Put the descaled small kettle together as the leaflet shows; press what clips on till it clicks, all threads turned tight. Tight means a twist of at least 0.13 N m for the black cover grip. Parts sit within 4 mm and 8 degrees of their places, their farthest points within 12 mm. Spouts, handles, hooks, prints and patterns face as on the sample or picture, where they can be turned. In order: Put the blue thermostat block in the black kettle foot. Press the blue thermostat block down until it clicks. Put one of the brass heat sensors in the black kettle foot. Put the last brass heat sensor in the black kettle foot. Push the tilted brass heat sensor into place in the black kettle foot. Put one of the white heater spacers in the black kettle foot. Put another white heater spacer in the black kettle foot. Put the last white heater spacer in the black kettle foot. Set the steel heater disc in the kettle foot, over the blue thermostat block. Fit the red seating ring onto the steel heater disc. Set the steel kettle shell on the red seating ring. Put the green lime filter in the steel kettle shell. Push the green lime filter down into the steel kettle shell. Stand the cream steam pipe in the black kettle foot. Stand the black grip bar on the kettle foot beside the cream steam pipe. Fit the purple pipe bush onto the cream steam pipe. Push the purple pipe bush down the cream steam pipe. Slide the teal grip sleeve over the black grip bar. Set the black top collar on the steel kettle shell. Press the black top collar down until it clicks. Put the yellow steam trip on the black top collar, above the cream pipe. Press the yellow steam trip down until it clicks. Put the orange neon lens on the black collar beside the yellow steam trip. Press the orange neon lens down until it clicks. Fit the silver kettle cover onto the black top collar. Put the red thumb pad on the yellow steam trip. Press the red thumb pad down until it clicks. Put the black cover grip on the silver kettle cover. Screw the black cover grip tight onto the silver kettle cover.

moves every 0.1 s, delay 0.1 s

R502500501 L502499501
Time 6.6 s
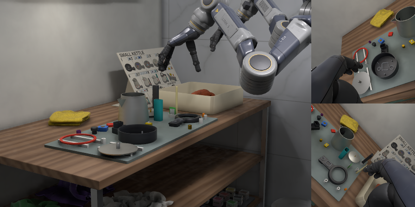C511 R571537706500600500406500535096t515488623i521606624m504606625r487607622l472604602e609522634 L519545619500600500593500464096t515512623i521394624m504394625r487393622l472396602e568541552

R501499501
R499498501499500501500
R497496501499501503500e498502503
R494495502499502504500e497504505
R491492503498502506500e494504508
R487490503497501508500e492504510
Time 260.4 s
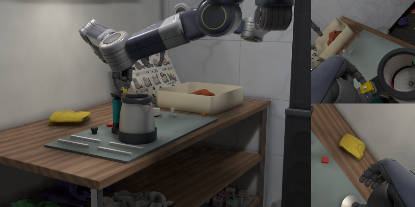C511 R497551713500600500402500520041t515519624i521575626m504575626r488575622l472577609e599518710 L469568657501600499423500436005t515467624i515439625m507455563r490457556l478458551e473527572

hold
Lt501492498i501508498
Lt500501500i500501500
Lt500502500i500499500
Lt500503500i500498500
Lt500503500i500496500
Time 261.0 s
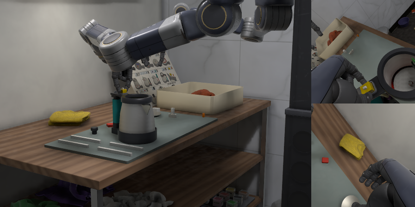C511 R497551713500600500402500520041t515519624i521575626m504575626r488575622l472577609e599518710 L469568657501600500423500436008t515469625i515437626m507455563r490457556l478458551e473527572

Lt500503500
Lt500503500m500500502r500502502l500501501
Lm500502507r500502506l501502505
Lm500501509r500501505l500501504
Lr500500503l501502504
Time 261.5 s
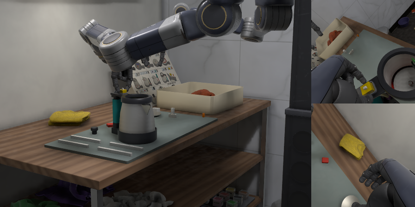C511 R497551713500600500402500520041t515519624i521575626m504575626r488575622l472577609e599518710 L469568657501600500423500436013t515473625i515433626m507457567r490460560l478460554e473527572

L501497499m499500505r500500502l500501504
L501491499r500500502l501501504
L503487500r500500502l500499503
L507487503r500500502l500500501
L511490506501500500500r500500502l500500501
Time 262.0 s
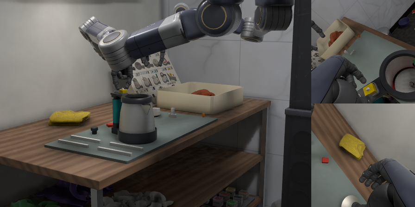C511 R497551713500600500402500520041t515519624i521575626m504575626r488575622l472577609e599518710 L469565657501600500423500436013t515473625i515433626m506457574r490459563l478461559e473526573

L512495507r500500502
L509499505
hold
hold
hold
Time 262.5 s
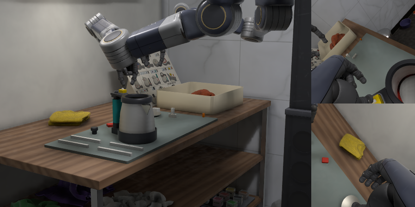C511 R497551713500600500402500520041t515519624i521575626m504575626r488575622l472577609e599518710 L473563660501600500423501436013t515473625i515433626m506457574r490459565l478461560e473526574

hold
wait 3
L500503498500500501500
L500507498
L500509497
L500510497e500502500
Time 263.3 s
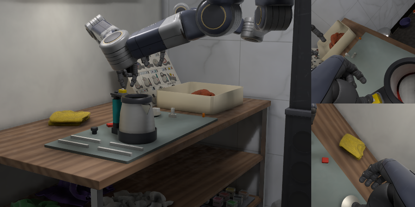C511 R497551713500600500402500520041t515519624i521575626m504575626r488575622l472577609e599518710 L473565660500600501423500436012t515473624i515433626m506457574r490459565l478461560e473527574

L500514498e501503499
L499517498
hold
hold
L500511499
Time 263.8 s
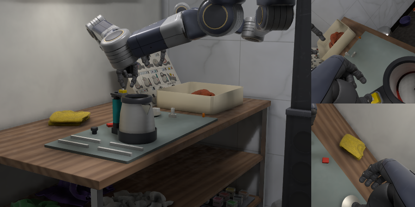C511 R497551712500600500402500520041t515519624i521575626m504575626r488575622l472577609e599518709 L473565660498600501424499436011t514471623i515433626m506457574r490459565l478461560e473526574

L501505499t501503502
L501498499
L501494498t501503501
L502493498
L502495497t500500499
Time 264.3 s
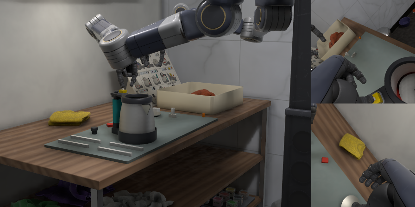C511 R497552713500600500402500520041t515519624i521575626m504575626r488575622l472577609e599518710 L473564660500600500423500436014t516474625i515433626m506457574r490459565l478461560e473526574

hold
Lt499499500
hold
Rt500497501i499504501m500496498r500499500
Rt500487502i498514502m501482487r500486494l501494499
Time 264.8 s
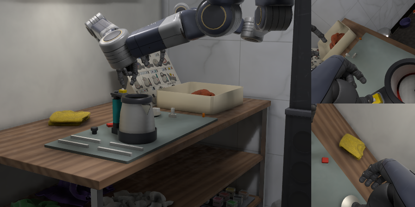C511 R497551713500600500402500520042t515518624i521576626m504574625r488575622l472577609e599518710 L473563660500600500423500436013t515473625i515433626m506457574r490459565l478461560e473526574

Rt500477501i496523500m502470467r501470476l504476491
Rt500475498i495524497m502476459r502468457l507463470
Rt500482497i496516496m502489466r503482455l505471457
Rm501498485r502495471l503489463
Rm500499494r500500488l500499481
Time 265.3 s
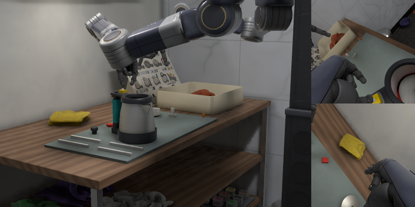C511 R497551713500600500402500520071t515489623i515605624m506544578r490540570l479538566e599518710 L473563660500600500423500436013t515473625i515433626m506457574r490459565l478461560e473526574

Rm500500496r500501497
R501500499t500503501i500496501m500500497r500500498l500500498
R506504500500499500500t500512502i500488502r500500499 L499494497500499500500
R513510502t500516501i500489501 L497489495500496500500
R523519504500498500500i500487500 L493489491500490500500
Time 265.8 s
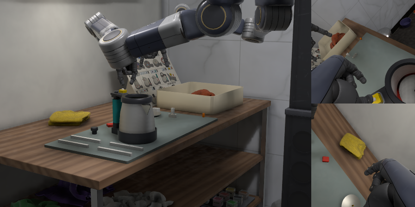C511 R500554713500600500402500519055t515499625i515595626m506544574r490540566l478539560e602520709 L472561659500600500425500434013t515473625i515433626m506457574r490459565l478461560e472525573

R533528507500497500500t500509499i500489500 L489492488500486500500
R538533508500497500500t500512500i500488500e535521489 L487494486500483500500e495502477
R538533509500496500500t500515500i500488500 L486495485500482500500e495502476
R538533509500496500500t500513500i500488500 L486496484500483500500e497504477
R538534509500497500500t500510500i500489500 L486496485500483500500e498503479
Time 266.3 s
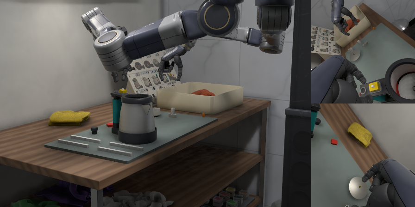C511 R519571718500600500401500513027t515518624i515576625m506544574r490540566l478539560e621531702 L465558652500600500449500414013t515473625i515433626m506457574r490459565l478461560e470527560

R539534510500497500500t500507500i500495500 L486496486500482500500e498501480
R539534510500496499500t500501500i500496500 L486495485500482500500
R539534509500496499500i500499500 L486495485500482500500
R538534509500496500500t501505499i501492499m500500499r500500499l501501499 L485495485500482500500
R537533509500497500500t501502500i500499500m499500500r499500500l501500500 L485496485500483500500
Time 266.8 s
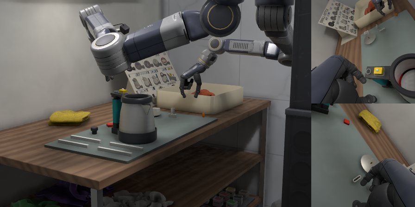C511 R540590724500600499400500506018t515523624i515568625m506544574r490540566l479539560e635542689 L457555645500600500481500402013t515473625i515433626m506457574r490459565l478461560e469528549

R534530508501497500500t501507499i501494499m500500499r500500499l500500499e513510483 L486496486500483500500
R524524505t500499500i499503500m500500501r500500501l500500501 L486496486500483500500
R513517503500498500500 L486495485500482501500
R505509501500499499500 L486495485500482500500e500496486
L486496486500483500500
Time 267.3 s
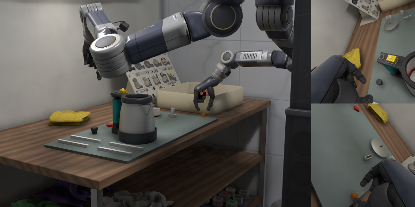C511 R551602727500600500400500502016t515525624i515569625m506544575r490540567l479539560e639546683 L449553638500600500515500401013t515473625i515433626m506457574r490459565l478461560e469527541

Rr500500499 L486496486500483500500
Rl500500499 L487495486500484500500
L491496490499488500500
R501499499 L495498493499492500500
L498499497
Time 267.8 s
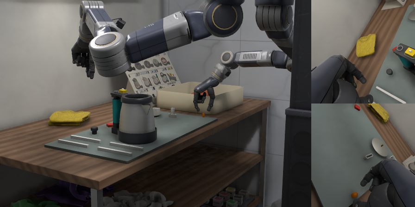C511 R551602727500600500400500503016t515525624i515569625m506544575r490540566l478539559e639546683 L443552632500600499539499408013t515473625i515433626m506457574r490459565l478461560e470526537

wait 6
L501500499
hold
hold
L501499499
R500500499t500503500i500497500
R501504499t500504500i500496500
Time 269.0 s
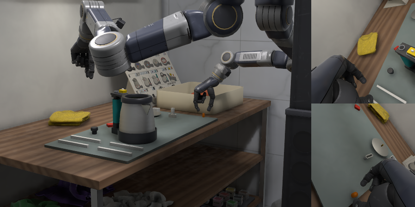C511 R551602727500600500400500503016t515525624i515568625m506544575r490540566l478539559e639546683 L443552632500600499540499408013t515473625i515433626m506457574r490459565l478461560e470526537

R501509499
R501511499m500500499
R501511499t500509498i501490498m500500497r500500498l500500499
R501507499t500502500i500497500m500500499r500501500l501500500
Rt501510497i502490497m500500499r500500499l501500499
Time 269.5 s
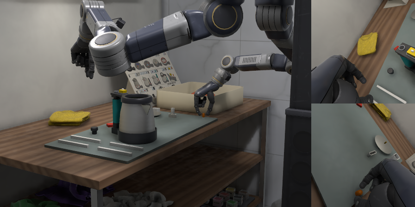C511 R551608727500600500400500503003t515533623i516560624m506543573r490540565l479539559e638548682 L443551632500600499540499408013t515473625i515433626m506457574r490459565l478461560e470526537

Rt499496501i499504501m500500502r500500501l500500501
Ri499505501l500500501
Rt499494502i498507502
Ri499503501
R500499500t500499500i500501500
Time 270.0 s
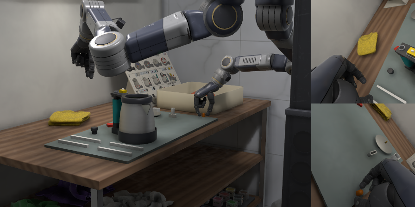C511 R551608727500600500400500503010t514529624i515565626m506544575r490540566l479539560e638548682 L443551632500600499540499408013t515473625i515433626m506457574r490459565l478461560e470526537

hold
R500499500
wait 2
R501499499
Rt500504500i500496500
hold
Rt500504500i500495500
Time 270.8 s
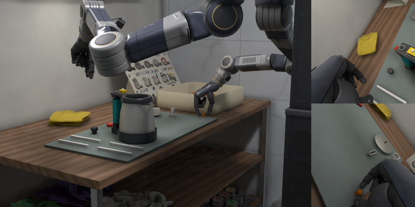C511 R551607728500600500400500503006t515532624i515562625m506544575r490540566l479539560e637548682 L443551632500600499540499408013t515473625i515433626m506457574r490459565l478461560e470526537

Rt500504500i500495500
Ri500495500
Rt500504500i500495500
Rt500501499i500497499
Rt501506498i501493497m500500498r500500499l500500499
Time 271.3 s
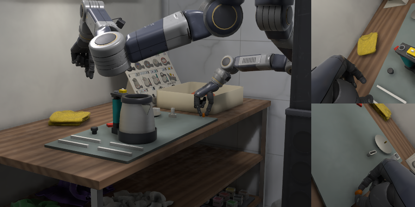C511 R551607728500600500400500503001t515534624i516557626m506544575r490540566l479539560e637548682 L443551632500600499540499408013t515473625i515433626m506457574r490459565l478461560e470526537

Rt502510497i502490496m500500497r500500497l501500497
Rt502511496i502490496m500500497
R499496498t501511497m500500497r500500497l501500497
R497489497m500500497r500500497l501500497
R488484491m500500497e498492508
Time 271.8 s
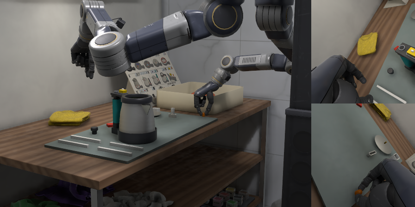C511 R551605727500600500400500503000t515535624i516556625m506544570r490540562l479539556e638548683 L443551632500600499540499408013t515473625i515433626m506457574r490459565l478461560e470526537

R475482481m500500497r500500497l500500498
R466481474500499500500
R462481472m500500497r500501497l500500498
R461481471t501507498i500493498m500500497l500501498e480495518
R461481471t501504499i500496499l500501499e477494519
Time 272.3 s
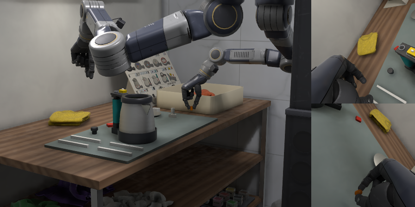C511 R532596715501600500400501502000t515535624i516556625m507544566r491541558l479540552e631545690 L443552632500600499540499408013t515473625i515433626m506457574r490459565l478461560e470526537

R462480471500499500500r499502500l500502500e473495517
R462480471m500500501r499501501l500501501e469495516
R462481471e467494516
R462481471e464494515
R462480471500499501500e461493513
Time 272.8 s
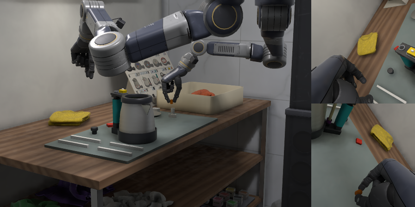C511 R511585699501600500400501501001t515535624i516557625m507544566r490542558l478541553e614541699 L443552632500600499540499408013t515473625i515433626m506457574r490459565l478461560e470526537

R462481471e458491511
R462481471e456489509
R462481471
R462481471
R462481472500499500500
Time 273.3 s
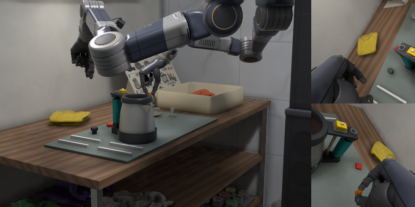C511 R489575684501600500400501500001t515535624i516557625m507544566r490542558l478541553e590536703 L443552632500600499540499408013t515473625i515433626m506457574r490459565l478461560e470526537

R462480472e453483497
R462480471e454482494
R463481472e456484490
R465482473e458485487
R472487478500499501500e467488487
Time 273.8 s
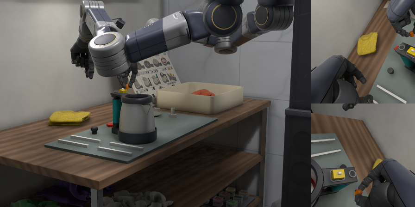C511 R468565668501600500400501499001t515535624i516557625m507544566r490542558l478541553e565527699 L442552632500600499540499408013t515473625i515433626m506457574r490459565l478461560e470526537

R482496485
R492501493m500500501r500500501
R499501498
hold
hold
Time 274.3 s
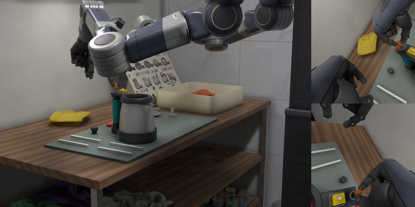C511 R463564664501600500400500498001t515535624i516557625m507544567r490542559l478541553e560525696 L443552632500600499540499408013t515473625i515433626m506457574r490459565l478461560e470526537

hold
hold
hold
R502500500
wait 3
R501503500
R501507500501500501500
R501509500
